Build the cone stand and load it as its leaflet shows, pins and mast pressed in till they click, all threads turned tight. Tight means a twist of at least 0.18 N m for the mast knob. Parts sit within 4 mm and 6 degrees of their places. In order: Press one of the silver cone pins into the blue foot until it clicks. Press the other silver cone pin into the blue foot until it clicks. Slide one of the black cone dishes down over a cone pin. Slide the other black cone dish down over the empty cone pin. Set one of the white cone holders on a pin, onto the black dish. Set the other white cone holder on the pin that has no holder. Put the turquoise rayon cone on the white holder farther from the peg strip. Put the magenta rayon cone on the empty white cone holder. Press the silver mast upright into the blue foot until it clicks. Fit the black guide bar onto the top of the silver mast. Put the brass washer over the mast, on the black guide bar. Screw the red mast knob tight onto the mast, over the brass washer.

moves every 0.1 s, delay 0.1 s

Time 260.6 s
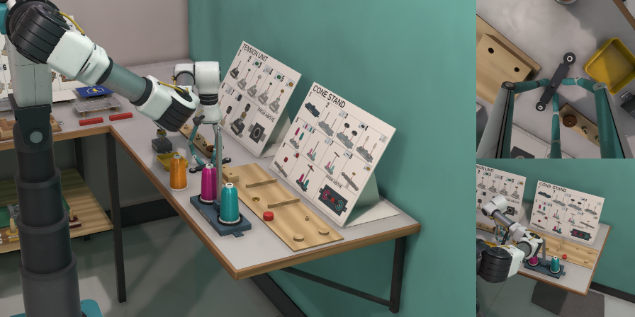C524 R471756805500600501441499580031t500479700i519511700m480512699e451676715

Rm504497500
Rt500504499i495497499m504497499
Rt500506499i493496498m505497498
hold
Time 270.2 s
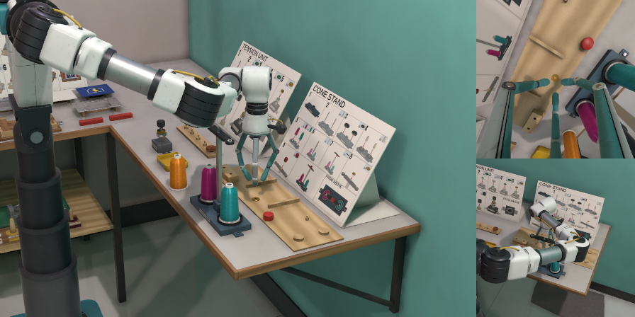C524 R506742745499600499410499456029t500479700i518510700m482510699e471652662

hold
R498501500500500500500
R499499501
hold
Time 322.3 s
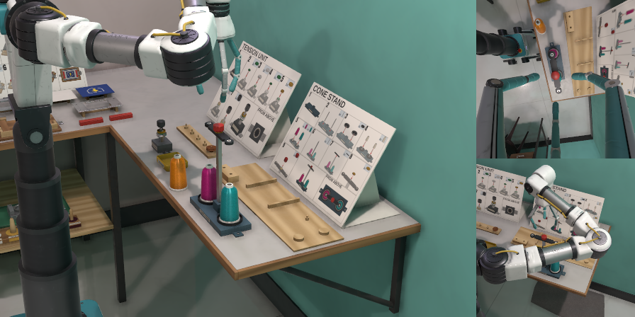C524 R481668724500600500597500474079t500454699i540523699m460523699e468617636

hold
hold
hold
hold
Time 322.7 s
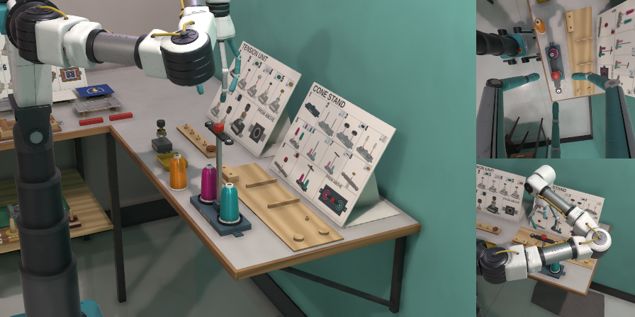C524 R481668724500600500597500474079t500454699i540523699m460523699e468617636

done
